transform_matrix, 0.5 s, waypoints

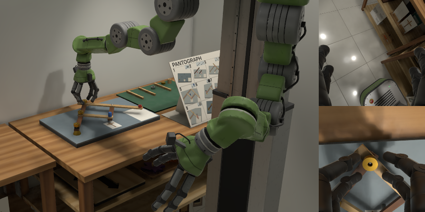R 91 -752 71, 0 0 -100, -100 4 0, 34, tips 18 -25 146, 18 25 147, -18 25 147, -18 -25 146. L 523 192 253, 41 -55 -73, -52 -80 31, 126, tips 18 74 147, 18 -74 147, -18 -74 147, -18 74 147. Base. Camera 1137 838 809, -64 -67 -38, -73 68 2
right matrix: -0.042 -0.999 0.001 0.091 -0.999 0.042 -0.004 -0.752 0.004 -0.002 -1.000 0.071; gripper: 0.034; thumb: 0.018 -0.025 0.146; index: 0.018 0.025 0.147; middle: -0.018 0.025 0.147; ring: -0.018 -0.025 0.146
left matrix: 0.753 -0.517 0.408 0.523 -0.250 -0.798 -0.548 0.192 0.609 0.311 -0.730 0.253; gripper: 0.126; thumb: 0.018 0.074 0.147; index: 0.018 -0.074 0.147; middle: -0.018 -0.074 0.147; ring: -0.018 0.074 0.147
base: 0.000 0.000 0.000

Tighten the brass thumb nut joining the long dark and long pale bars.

right matrix: 0.427 -0.904 -0.001 0.086 -0.904 -0.427 -0.001 -0.741 0.000 0.002 -1.000 0.071; thumb: 0.018 -0.025 0.147; ring: -0.018 -0.024 0.147
left matrix: 0.753 -0.516 0.408 0.523 -0.250 -0.798 -0.548 0.192 0.608 0.311 -0.730 0.253
